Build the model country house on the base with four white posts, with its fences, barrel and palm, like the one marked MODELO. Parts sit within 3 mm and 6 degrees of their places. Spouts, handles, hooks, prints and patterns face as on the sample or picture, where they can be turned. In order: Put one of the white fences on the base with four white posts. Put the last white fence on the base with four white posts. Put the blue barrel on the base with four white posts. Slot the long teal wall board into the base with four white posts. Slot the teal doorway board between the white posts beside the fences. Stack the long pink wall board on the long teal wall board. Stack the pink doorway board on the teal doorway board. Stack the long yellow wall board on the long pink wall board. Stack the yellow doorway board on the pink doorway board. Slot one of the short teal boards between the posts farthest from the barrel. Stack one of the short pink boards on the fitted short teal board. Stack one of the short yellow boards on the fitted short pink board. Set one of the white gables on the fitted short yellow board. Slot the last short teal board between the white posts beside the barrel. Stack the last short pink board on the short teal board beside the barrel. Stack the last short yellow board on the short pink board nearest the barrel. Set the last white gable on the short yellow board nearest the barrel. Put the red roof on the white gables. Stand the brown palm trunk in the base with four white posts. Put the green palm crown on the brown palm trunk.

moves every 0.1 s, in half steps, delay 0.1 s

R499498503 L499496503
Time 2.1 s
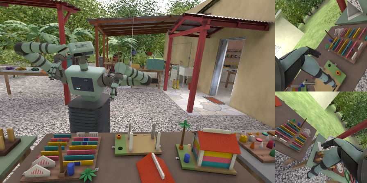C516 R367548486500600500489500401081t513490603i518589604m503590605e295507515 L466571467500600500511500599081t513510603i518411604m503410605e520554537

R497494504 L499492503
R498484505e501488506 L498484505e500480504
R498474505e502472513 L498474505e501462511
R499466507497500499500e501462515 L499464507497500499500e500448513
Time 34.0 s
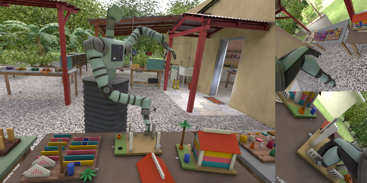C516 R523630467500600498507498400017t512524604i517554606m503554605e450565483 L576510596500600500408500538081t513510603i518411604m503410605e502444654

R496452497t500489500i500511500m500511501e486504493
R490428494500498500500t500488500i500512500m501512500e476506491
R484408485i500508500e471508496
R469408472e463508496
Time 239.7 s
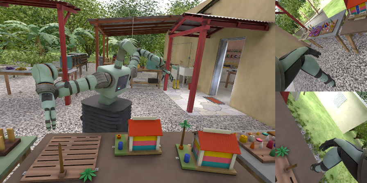C516 R421572377500600499546500411048t512510604i520569605m505573605e375566450 L576563596500600500408500538081t513510603i518411604m503410605e502501655

R504572527i500495500m500488500e497560530
R501568517t500503500i500495500m500495500
R500556509t500502500m500495500
R500538504t501501500i500498500m500499500
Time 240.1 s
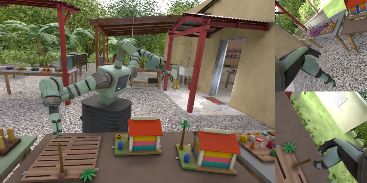C516 R421588381500600500546500411032t512517604i520561605m505563605e375577456 L576563596500600500408500538081t513510603i518411604m503410605e502501655

R499518503500502500500t501507499i499496499m500496499
Rt501500500i500499500m500499500
R498498501500500500500t500506499i500496499m500496499
Rt500498500i500501500m501499500
R498500501
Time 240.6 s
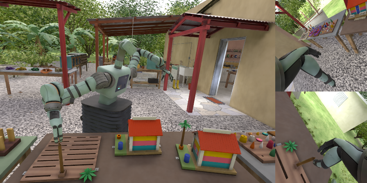C516 R421590381500600500545500411023t513522604i520557605m505559605e375579457 L576563596500600500408500538081t513510603i518411604m503410605e502501655

R498514501
R498532501
R499548503e513540514
R499556503e516544515
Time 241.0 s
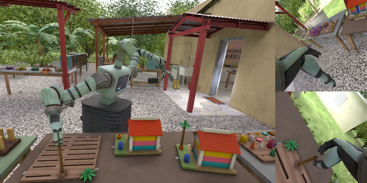C516 R421598381500600500545500411027t513519604i520559605m506559605e377584459 L576563596500600500408500538081t513510603i518411604m503410605e502501655

R498558501e517542516
R498556501t500501500i500499500m500498500e517540516
R498546501t500504500i500497500m500496500e515532513
R498536501e513526509
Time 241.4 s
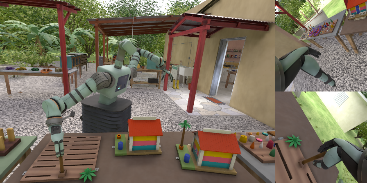C516 R421610381500600500545500411025t513520604i520558605m506557605e380593462 L576563596500600500408500538081t513510603i518411604m503410605e502501655

R499520503i500496500m500496500
R499506503t500503500i500497500m500496500
Ri500496500m500496500
Rt500503500i500496500m500496500
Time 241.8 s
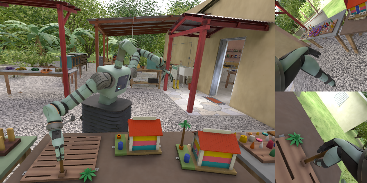C516 R421613381500600500545500411017t513524604i520554605m506552605e381595463 L576563596500600500408500538081t513510603i518411604m503410605e502501655

Rt500503500m500496500
Ri500496500m500496500
Rt499503500i500496500m500496500
Rt499503500i500496500m500495500
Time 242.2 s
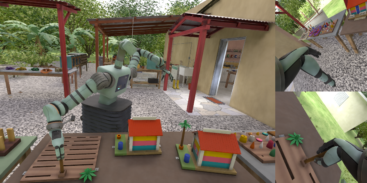C516 R421613381500600500545500411010t513527604i520549605m506548605e381595463 L576563596500600500408500538081t513510603i518411604m503410605e502501655

Rt500499500i500496500m499500500
Ri500496500
R498496501t500499500i500495500
R498490501t500502500i500500499m500499500
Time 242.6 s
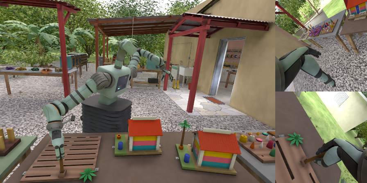C516 R421613381500600500545500411009t513525604i520546605m505548605e381595463 L576563596500600500408500538081t513510603i518411604m503410605e502501655

R498472501t500507499i500499499m500497499
R499456503i500500499
R499456503500496500500
R499462503500490500500i499497499m500497499
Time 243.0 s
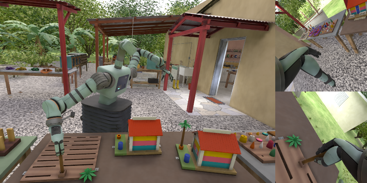C516 R421607381500600500546500411007t513528604i520547605m505547605e379592462 L576563596500600500408500538081t513510603i518411604m503410605e502501655

R503474505500480500500t501506498i499496499m500496498
R505484511500474500500t501507498e501494493
R510486517500470500500i499496499e503500496
R518488525502466499500t501508498m500496499
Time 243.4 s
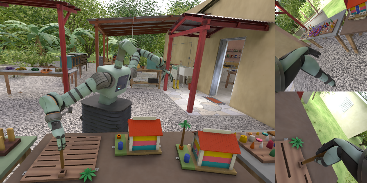C516 R423602383499600500562500421006t513528604i520546605m505547605e378588460 L576563596500600500408500538081t513510603i518411604m503410605e502501655

R525488535502464499500
R529486544499464498500i499495498m500495498
R536486552499464498500t501509497
R541486558500464500500t501510497m499494497
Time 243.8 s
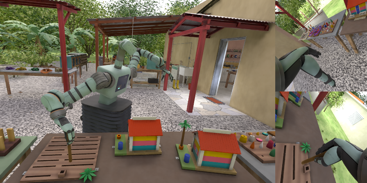C516 R430600392500600500581500441005t513528604i520545605m506546605e377586461 L576563596500600500408500538081t513510603i518411604m503410605e502500655

R546488565502466499500e497498504
R550488567502466499500e499502503
R548490564502464499500
R544490561502464499500
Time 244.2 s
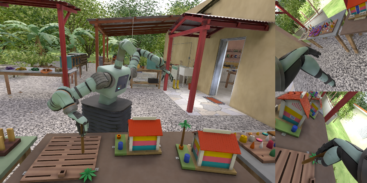C516 R440598406499600500594500465005t513528604i520545605m505546605e376586461 L576563596500600500408500538081t513510603i518411604m503410605e502501655

R541492558502464499500
R539492555502464499500e506500488
R538492553502466499500
R537494551502464499500
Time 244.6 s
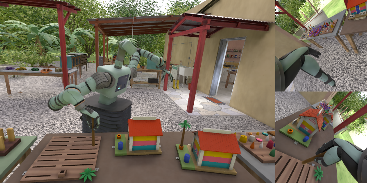C516 R448596417499600500599500488005t513528604i520545605m505546605e376585460 L576563596500600500408500538081t513510603i518411604m503410605e502501655

R534494548500464500500
R533494546499464498500
R530494545501464497500
R529496544502466499500e517498474
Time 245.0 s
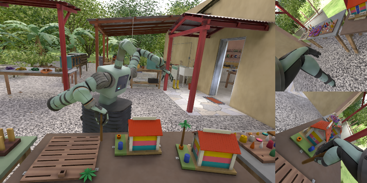C516 R457596429500600500598500519005t513528604i520545605m505546605e378583455 L576563596500600500408500538081t513510603i518411604m503410605e502501655

R528496540500466500500e521496470
R527496538502464499500e521496470
R526498536502464499500
R525498535500466500500
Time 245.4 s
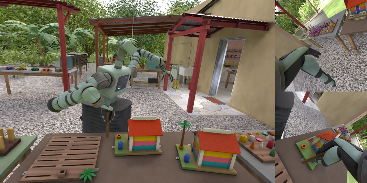C516 R464596437500600500589500545005t513528604i520545605m505546605e383582448 L576563596500600500408500538081t513510603i518411604m503410605e502500655

R526498536500466500500
R528500540502466499500
R532502545502468499500
R535506550499466498500e541502465
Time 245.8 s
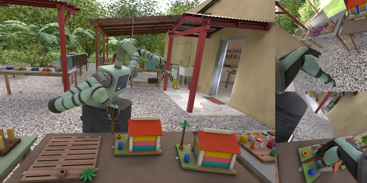C516 R470596446499600500575500566005t513528604i520545605m505546605e389580441 L576563596500600500408500538081t513510603i518411604m503410605e502500655

R529510544499464498500e545506468
R523512535502466499500e542506471
R516518525502476499500
R510524515500486500500
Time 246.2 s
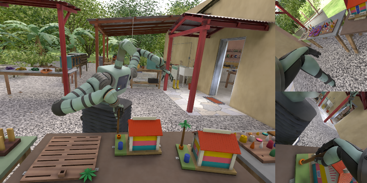C516 R476599453500600500558500582005t513528604i520545605m505546605e396581435 L576563596500600500408500538081t513510603i518411604m503410605e502501655

R503514507
R499502503
hold
hold
hold
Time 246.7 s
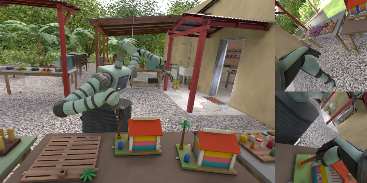C516 R477602455500600500555500584005t513528604i520545605m505546605e398582435 L576563596500600500408500538081t513510603i518411604m503410605e502501655

hold
hold
R497498499
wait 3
R501504502499500498500
R502508504
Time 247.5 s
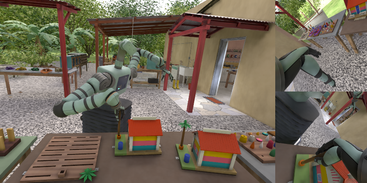C516 R477603454500600500555500584005t513528604i520545605m505546605e398583435 L576563596500600500408500538081t513510603i518411604m503410605e502501655

R502510504
R499510503
R499508503
R499508503
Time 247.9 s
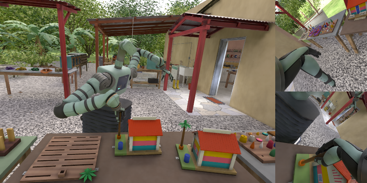C516 R477606455500600500555500584005t513528604i520545605m505546605e398585436 L576563596500600500408500538081t513510603i518411604m503410605e502501655

hold
hold
hold
R497490499
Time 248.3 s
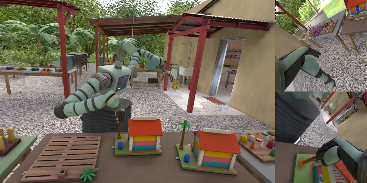C516 R477606455500600500555500584005t513528604i520545605m505546605e398585436 L576563596500600500408500538081t513510603i518411604m503410605e502501655

R497480499
R498482501
hold
hold
